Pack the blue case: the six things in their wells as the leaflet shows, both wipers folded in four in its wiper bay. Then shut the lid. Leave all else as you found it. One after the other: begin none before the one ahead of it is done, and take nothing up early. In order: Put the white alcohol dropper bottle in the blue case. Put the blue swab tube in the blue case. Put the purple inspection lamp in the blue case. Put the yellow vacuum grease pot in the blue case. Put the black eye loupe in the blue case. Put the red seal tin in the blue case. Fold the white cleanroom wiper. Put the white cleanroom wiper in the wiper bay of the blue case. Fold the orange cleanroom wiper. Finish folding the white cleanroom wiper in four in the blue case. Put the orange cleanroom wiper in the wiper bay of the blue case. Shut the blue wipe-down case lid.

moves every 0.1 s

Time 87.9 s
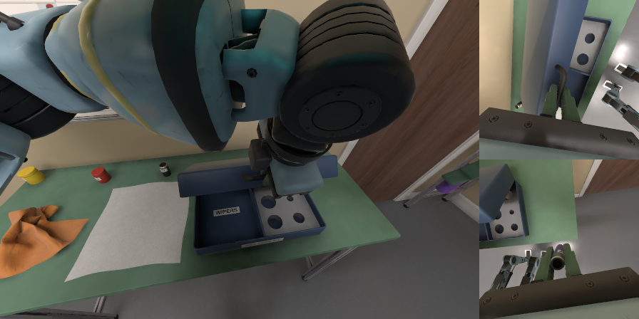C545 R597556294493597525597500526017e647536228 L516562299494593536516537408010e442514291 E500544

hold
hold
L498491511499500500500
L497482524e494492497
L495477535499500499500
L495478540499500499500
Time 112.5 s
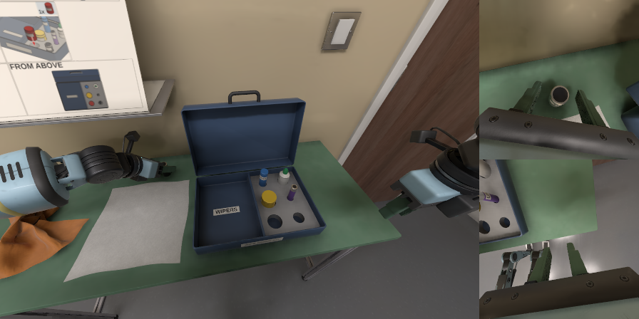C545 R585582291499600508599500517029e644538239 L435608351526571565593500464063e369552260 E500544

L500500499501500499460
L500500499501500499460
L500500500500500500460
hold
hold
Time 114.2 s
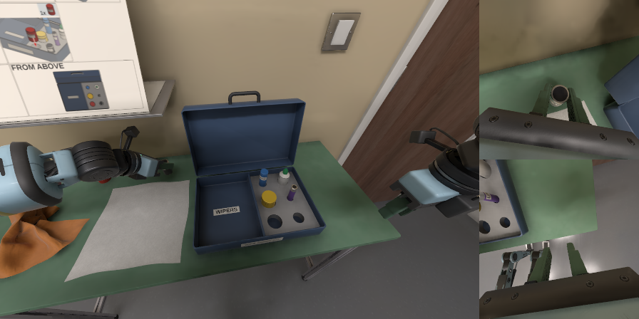C545 R585582291499600508599500517029e644538239 L441601346530570564591500458028e369549259 E500544

L541482468500513500500e503494504
L544482469500513500500e506493509
L545483471500513500500
L547483473500513500500
L548485475500514500500
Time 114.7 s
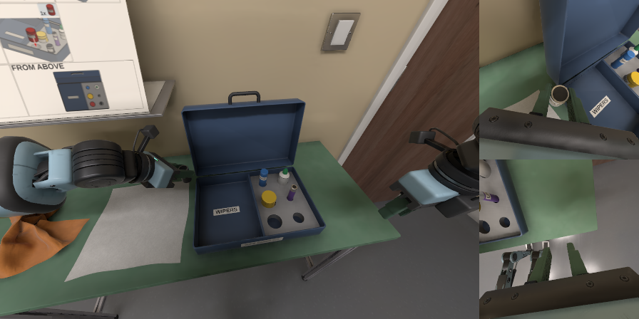C545 R585582291499600508599500517029e644538239 L465591330544570555578500437028e372546264 E500544

L550488477499514500500e521494525
L551491479499514500500e524493527
L553494480500514500500e529495529
L553498482500514500500e532498529
L553500483500514499500e534499527
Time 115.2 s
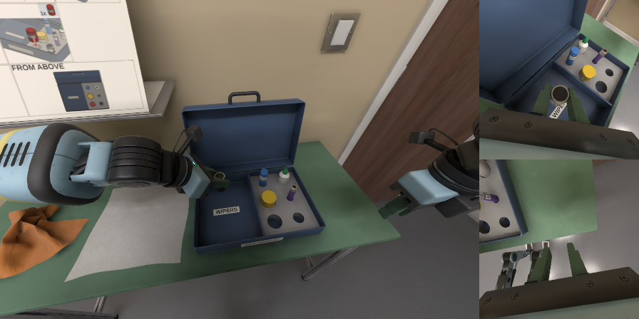C545 R585582291499600508599500517029e644538239 L494587318557571541558500419028e387543279 E500544

L553502484500514499500e539501526
L553504484500514500500e542502525
L553505485500514500500e542503522
L553504486500514499500e545502519
L553506485500513499500e545503516
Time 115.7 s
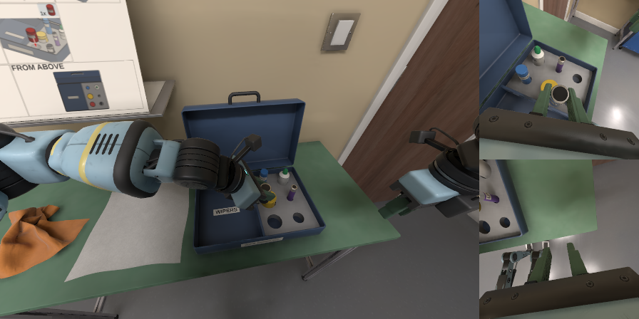C545 R585582291499600508599500517029e644538239 L524589309566571524534500406028e410544292 E500544

L551508486500513500500e545504513
L544511489501512500500e540506509
L536515491500509500500e534510506
L520518494500505500500e520511503
L508519497
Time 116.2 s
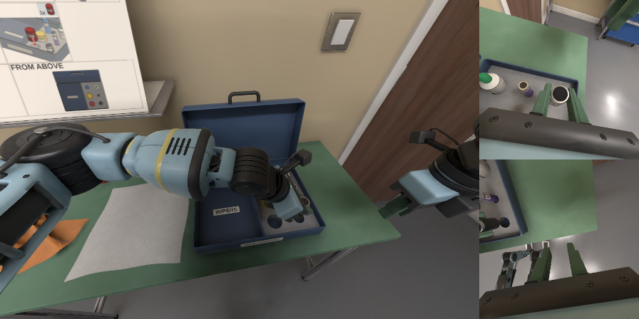C545 R584582291499600508599500517029e644538239 L545596303569571511516500401028e430548297 E500544

L502512500
L500505500
hold
hold
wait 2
L500499501
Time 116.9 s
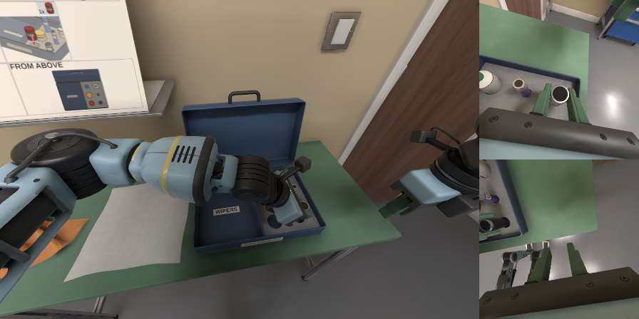C545 R585582291499600508599500517029e644538239 L546599303570571511516500401028e431550297 E500544

hold
hold
hold
L500501500
L500503499
L500505499
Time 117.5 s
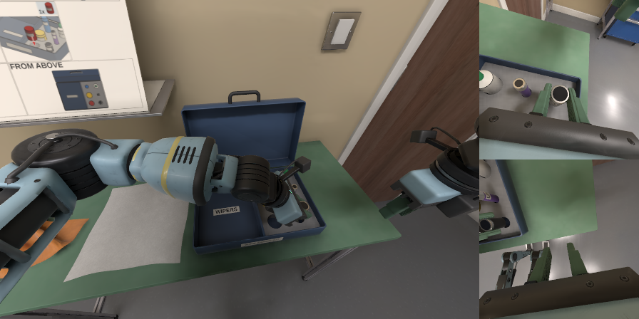C545 R585582291499600508599500517029e644538239 L546599303570571511516500401028e431550297 E500544

L500505499
L500505499
L500505499
L501505500
L500505500
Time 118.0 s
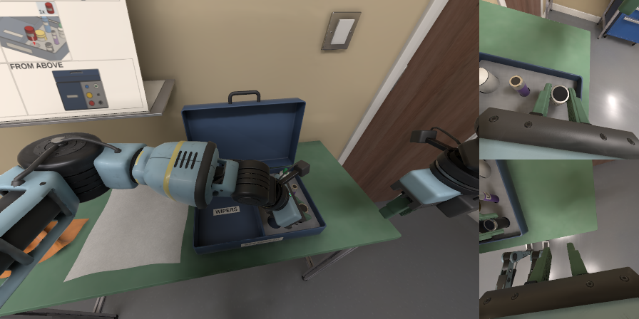C545 R585582291499600508599500517029e644538239 L546602303570571511516500401028e431552297 E500544

L500507500
L499508500
L498507500
L498506500
L498506500
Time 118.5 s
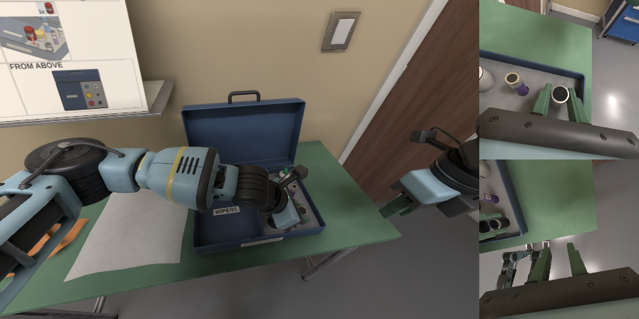C545 R585582291499600508599500517029e644538239 L546605303570570511516500401028e431554296 E500544

L498506500
L498506500
L498506500
L498505500
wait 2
L500500500500500500500
hold
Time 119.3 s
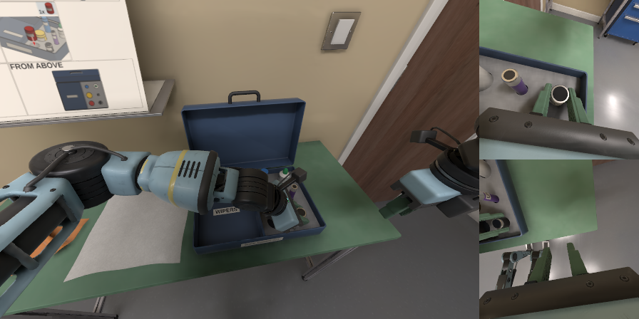C545 R585582291499600508599500517029e644538239 L546607303570570511516500401028e431556296 E500544

hold
hold
L500500500500500500512
hold
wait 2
L498496500
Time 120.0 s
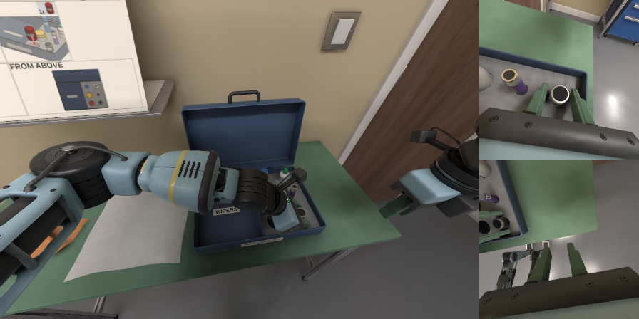C545 R585582291499600508599500517029e644538239 L547607303570570511516500401040e431556296 E500544

L494485499
L489478499499500500533
R500500500 L486482500499498501500
L485487501500497501500
L485489502500497500500
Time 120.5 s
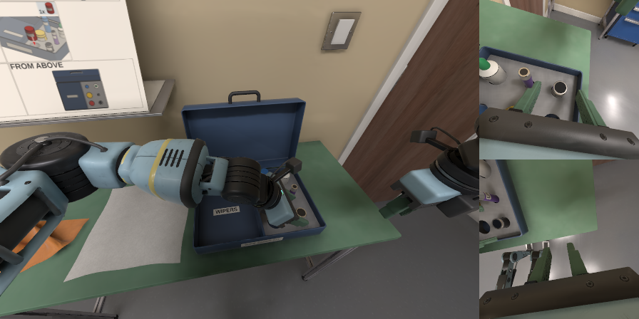C545 R585582291499600508599500517029e644538239 L541599303569571513518500402071e425551296 E500544

L479492504499495500500
L465496507499491501500e468495493
L452499510499487501500e459498488
L448500511499485501500e456499485
L448501510499485501500e457500482
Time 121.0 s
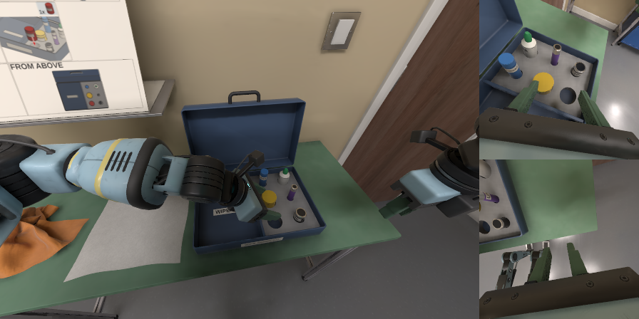C545 R585582291499600508599500517029e644538239 L520597307565572525537499407073e407549291 E500544

L449501510499486501500e458500479
L449501511498486501500e461500477
L448502511498485501500e461500474
L448501510499485501500e463498472
L448501510499486501500
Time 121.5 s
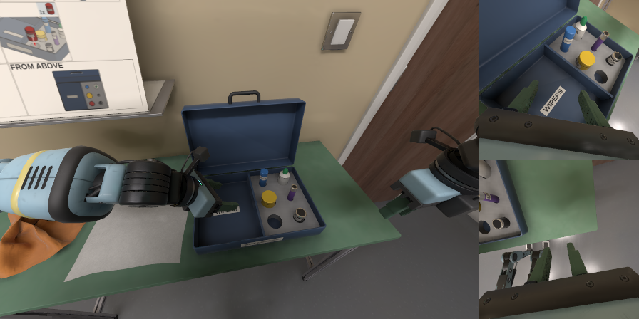C545 R585582291499600508599500517029e644538239 L491597313555573540562497421073e385549277 E500544

L448502510498486501500
L448501511498485501500
L448502510499485502500
L447502510499486502500e476495467
L447502510499486501500e479493467
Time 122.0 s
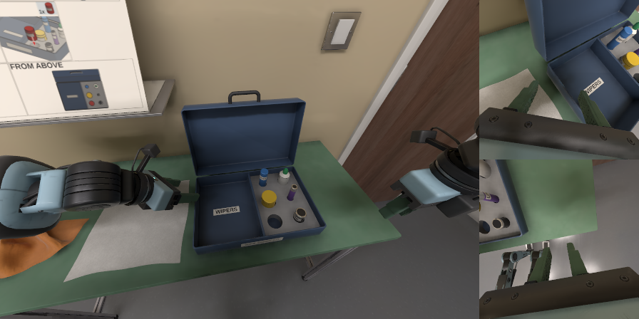C545 R585582291499600508599500517029e644538239 L464598318542575551579497439073e369548259 E500544

L447502510499485501500
L447503510498485501500
L447503510498485501500
L447502511499485501500
L447502510499485501500
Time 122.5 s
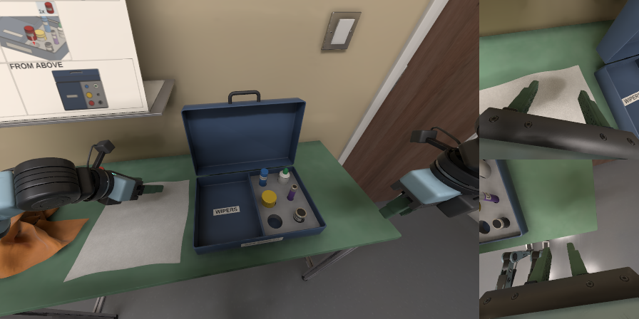C545 R585582291499600508599500517029e644538239 L432599324524577559594497466073e360547242 E500544

L446503510499485501500
L446503510499486501500
L447502509499486501500
L447502509499485501500
L448503509499485501500
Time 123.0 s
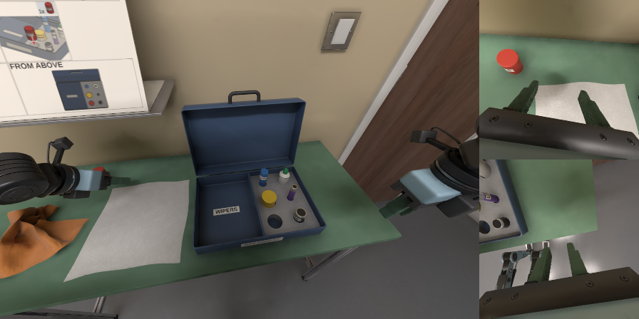C545 R585582291499600508599500517029e644538239 L402600329506579561600498494073e357547231 E500544

L448502509499486502500
L454502508499487502500
L466502506499490501500
L479501504499494500500
L491500502
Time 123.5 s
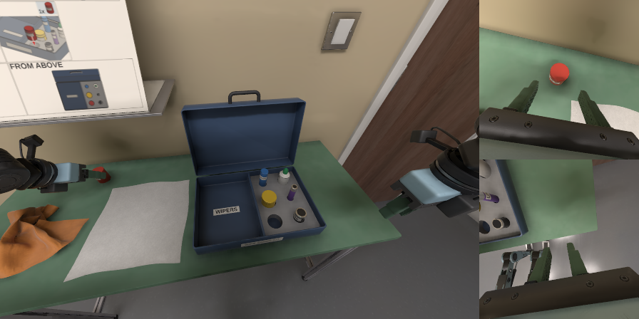C545 R585582291499600508599500517029e644538239 L380602333492580559599499514073e357547229 E500544

L498500500
hold
hold
hold
L499505509e501499509
L499511517501500501500e503498517
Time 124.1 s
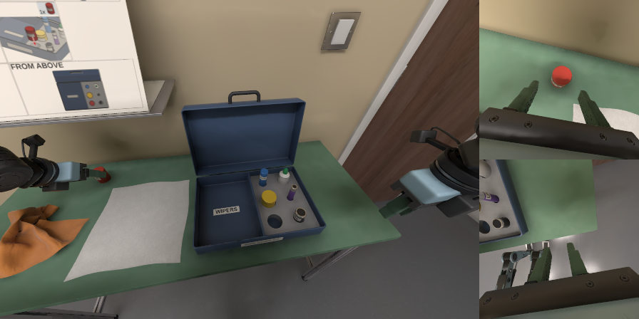C545 R585582291499600508599500517029e644538239 L380603334492580559599499515073e357547230 E500544

L499512519e504501517
L498510517
L497509515500499500500
L498507514
L499505509
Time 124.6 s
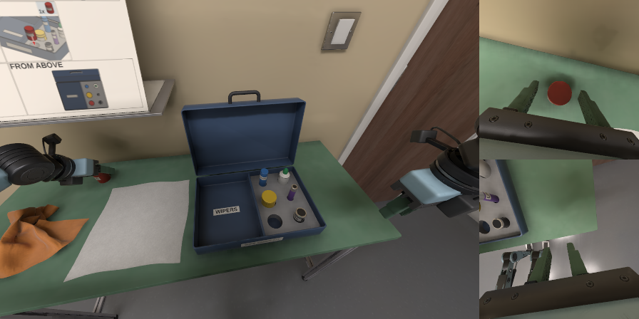C545 R585582291499600508599500517029e644538239 L379608344491580560599500515073e359548239 E500544

hold
hold
L500500499500500500460
L500500500500500500460
L500500500500500500460
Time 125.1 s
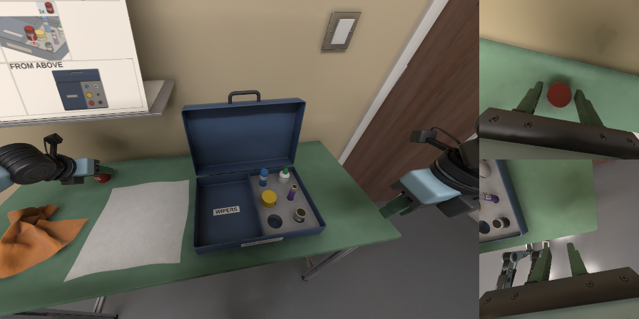C545 R585582291499600508599500517029e644538239 L378608344491580560599500515051e360548240 E500544

hold
hold
hold
hold
L500500500500500500493
L500500500500500500504
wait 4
L507490496
L517482491
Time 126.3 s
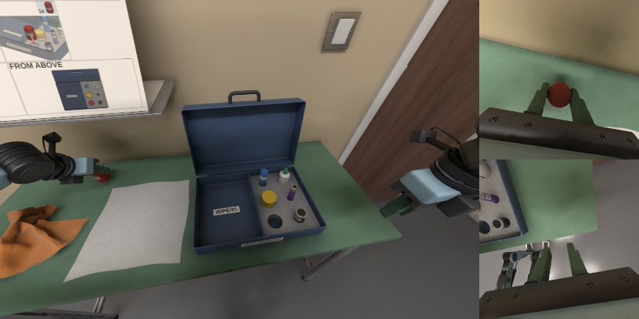C545 R585582291499600508599500517029e644538238 L381605343491580560599500515038e359548239 E500544

L531486485
L543494480
L548498478
L549498478e503497510
L549496479499501500500e506497516
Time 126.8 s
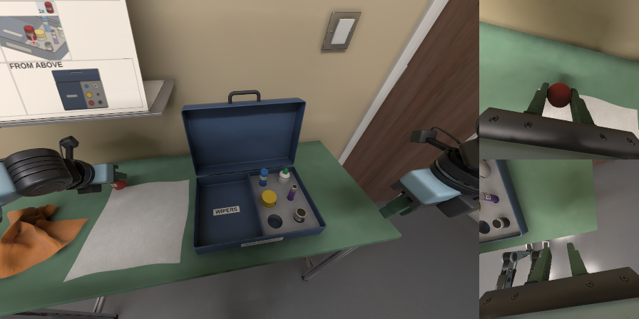C545 R585582291499600508599500517029e644538239 L402602333490579560599500516038e360547240 E500544

L549494481
L550494483
L550492485
L550491487
L551490487e524497540
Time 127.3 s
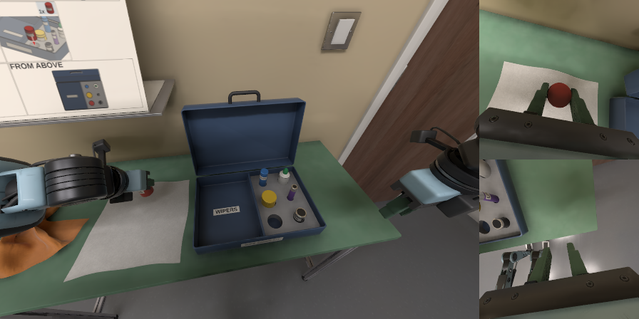C545 R585582291499600508599500517029e644538239 L433598323491580560599500515038e366547255 E500544

L551490488e529496542
L550490489e534497542
L551490489e538496542
L550490489500500501500e544495541
L551491489e549496539
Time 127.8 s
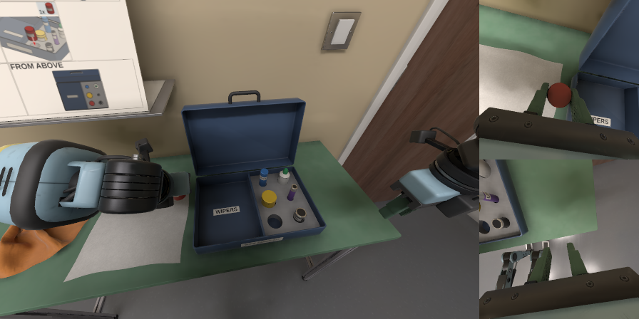C545 R585582291499600508599500517029e644538239 L461592317490579560599500515038e386545279 E500544

L551492489e550497534
L551493489e552498529
L552494489e555489525
L552497488e557476520
L551498488e557476514
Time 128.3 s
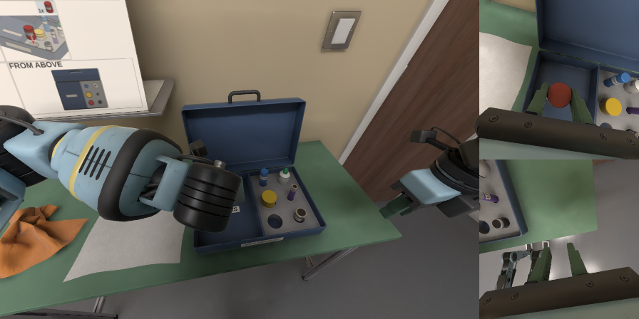C545 R585581291499600508599500517029e644538239 L490589310490579560599500515038e417539294 E500544

L551499488e558478508
L552502488e558482504
L552505488e555495501
L550507488e553506498
L543509490e544508496
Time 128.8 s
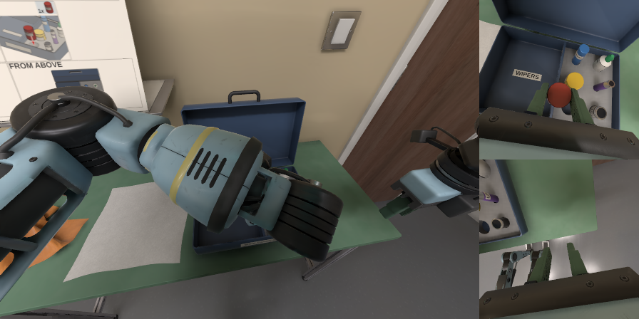C545 R585581291499600508599500517029e644538239 L518591304490580560599500515038e449533296 E500544

L535514492e536511495
L521519495e521512497
L508519498e508509499
L501513500
hold
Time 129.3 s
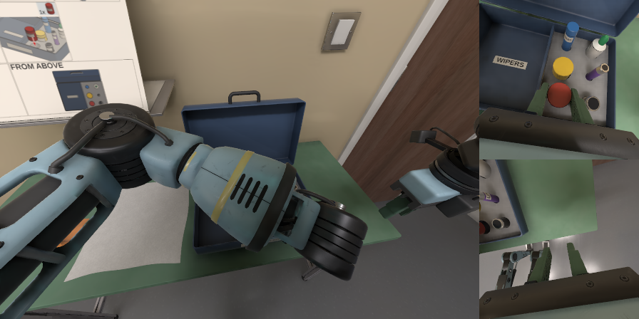C545 R585582291499600508599500517029e644538239 L526599302491579560599500515038e460539294 E500544

hold
hold
L500501500
L502502500
L502504500
L502505500
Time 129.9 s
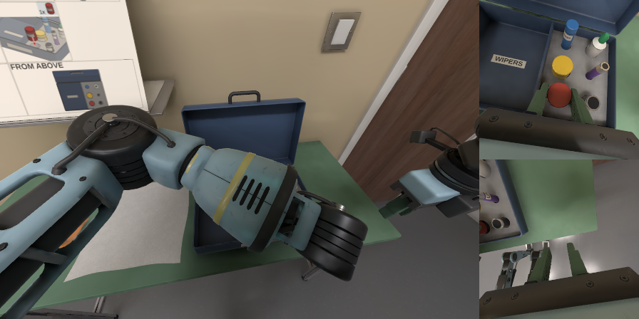C545 R585582291499600508599500517029e644538239 L527600302491580560599500515038e460540294 E500544

L501505500
L500504500
L500504500
L500505500
L500505500
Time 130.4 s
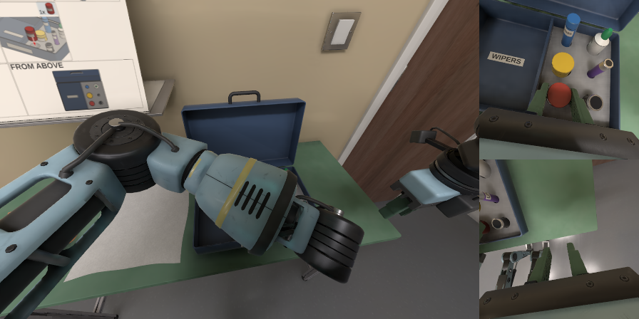C545 R585582291499600508599500517029e644538239 L527603302491580560599500515038e461541294 E500544

L500505500
L500505500
L500505500
L500505500
L500505500
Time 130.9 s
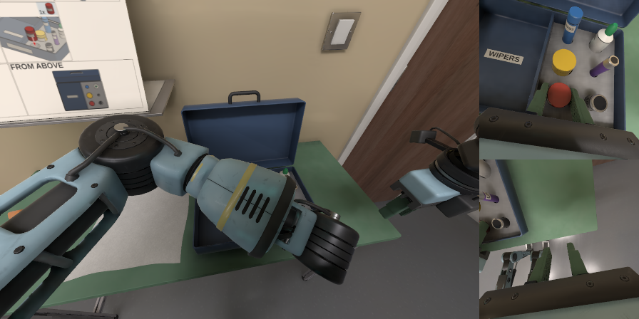C545 R585582291499600508599500517029e644538239 L527606302491580560599500515038e461543294 E500544

L500505500
L500505500
hold
L500503500
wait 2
L500500500500500500500
hold
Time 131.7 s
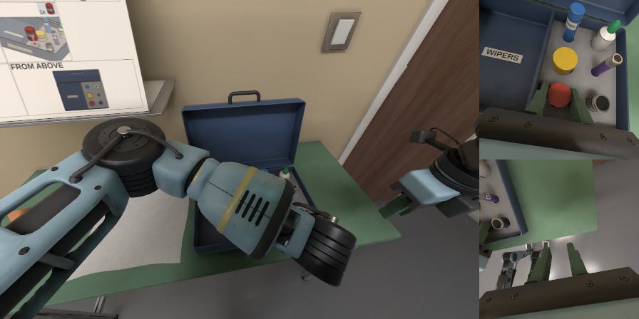C545 R585582291499600508599500517029e644538239 L527607302491579561599499515038e461544294 E500544

hold
hold
R489500504500495500515 L500500500500500500512
R477500509500489500500 L500498500
R470500512499485499500 L500489497499500500500
R467500514499483499500 L500478493499501501494
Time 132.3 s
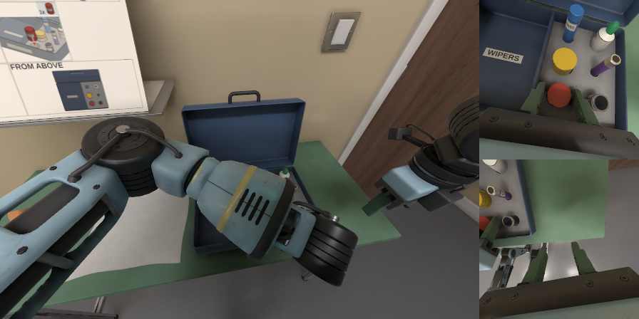C545 R576582295498600507595499530044e641536248 L527605301491580560599500515050e461543294 E500544

R465499514499481499500 L494474493498505502500
R465499513499481500500e478491534 L485476495497509503500
R465500513500482500500 L478484499496513503500
R467500513500482499500 L475492501494515504500
R467500513499482499500 L475494501494516505500e463489503
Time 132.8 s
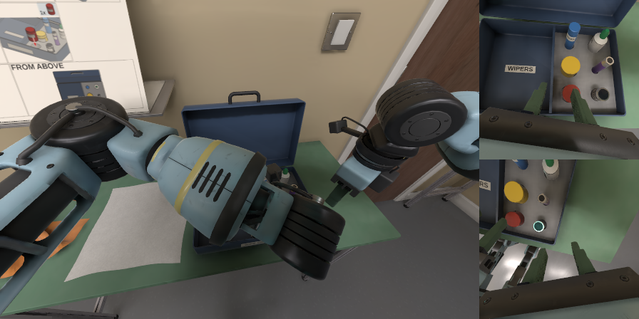C545 R558582302498600505579498562044e628533267 L518595300497583556600506496044e448536296 E500544

R467499513499482500500 L475494501495517505500e462487501
R467500513500482500500 L475495501494517505500
R467500513500482499500 L476496501494516505500
R468500513500482499500e470496522 L477496501494516504500
R468500512500482500500e469496520 L476495501494516504500
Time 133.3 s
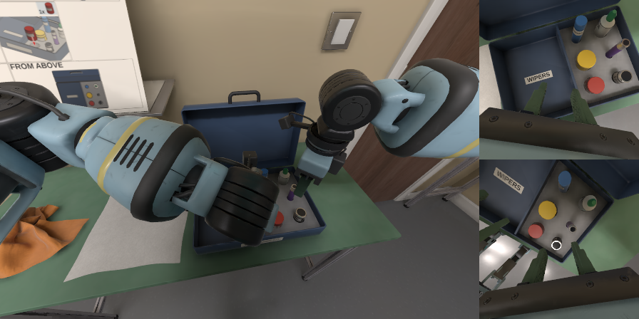C545 R539581309499600503553499585044e612531281 L505592300506589546592513464044e428532295 E500544

R468499513500482500500e470498518 L476495500495516505500
R467500513499482500500e468501518 L477495500495517505500
R466500513499482499500e465501517 L477495501494516505500
R466500514500482499500e464500515 L477495501494516505500
R467501513500483499500e465500513 L477496500494516504500e485499495
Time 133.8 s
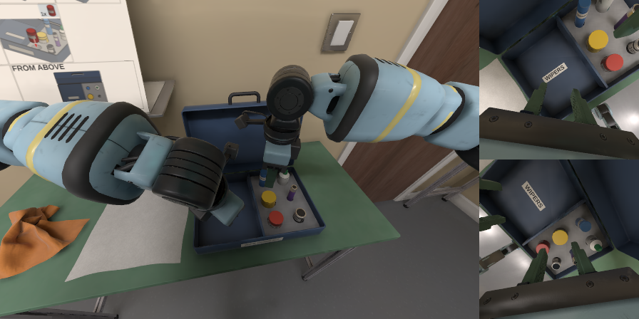C545 R521582317500600500520500598044e593532291 L492590301510594533575515436044e410530291 E500544

R468500513500484500500 L477495501495516504500e474500488
R476500510500488500500 L476496501495517504500e473501487
R485500506500492500500 L475496501494517505500e475499487
R493499503 L476495501494517505500
L476495500495516505500
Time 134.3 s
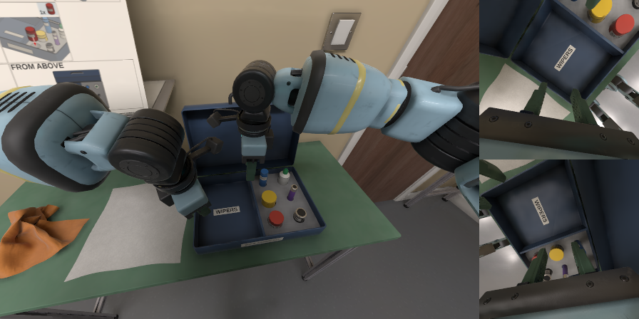C545 R510581321500600500501500600044e581531294 L480587301510597522552513416044e396529284 E500544

L475495500495516505500
R500500500 L474494501494517505500
L474494501494516505500
L473495501495516505500
L473495502495516505500e486497488
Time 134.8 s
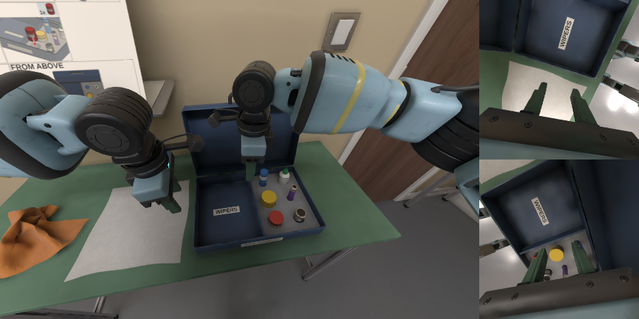C545 R509581321500600500501500600044e581531294 L464584301505600508520506402044e386530277 E500544

L473494501495516504500
L478495501496513504500
L485496501497509503500
L492498500
hold
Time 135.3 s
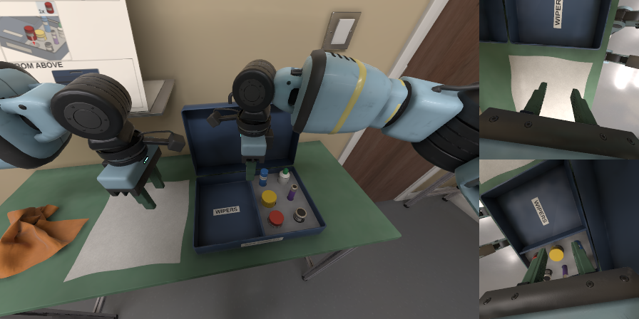C545 R510581321500600500501500600044e581531294 L454581302500600500499500400044e382529273 E500544

L500500500500500500500
hold
hold
B497504503
B493510507
B488517512
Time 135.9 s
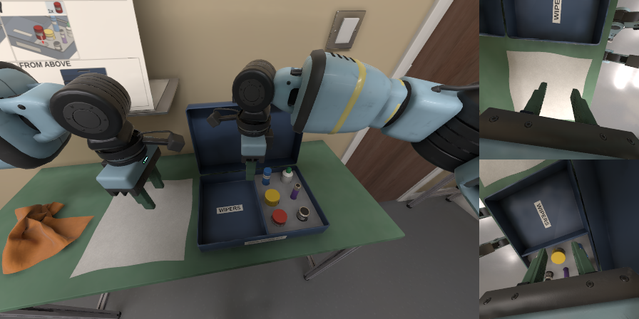C545 R509581321500600500501500600044e582531294 L453581302499600500499500400044e382529273 E500544

B483523516
B479528519
B477531521
B476532522
B476532522
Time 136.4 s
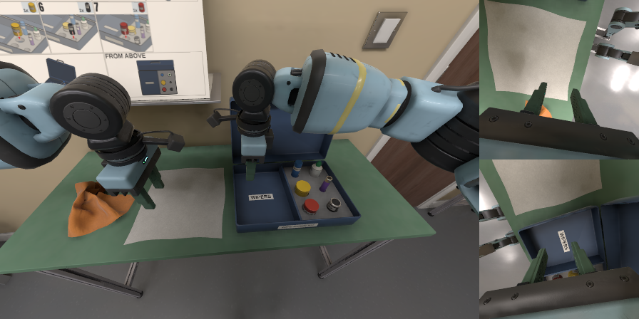C545 R510581321500600500501500600044e584531295 L453581302500600500499500400044e384529275 E500544

B478530521
B480527519
B484522516
B488516511
B493510507
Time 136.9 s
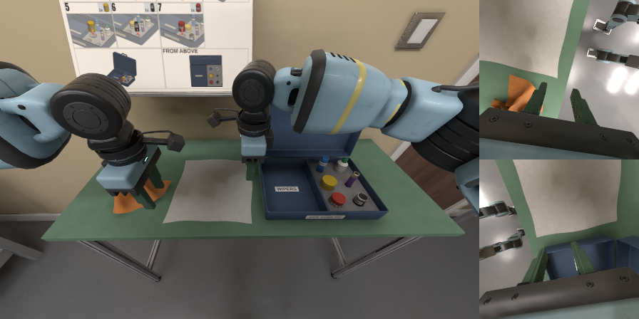C545 R510581321500600500501500600044e582531294 L453581302500600500499500400044e382530273 E500544

hold
hold
hold
hold
hold
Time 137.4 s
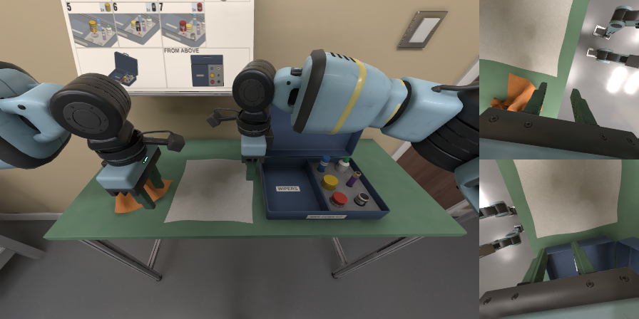C545 R510581321500600500501500600044e581531294 L453581302500600500499500400044e382529273 E500544

hold
hold
R500513503 L500510509
R500526507 L500520519
R499538510 L500528528
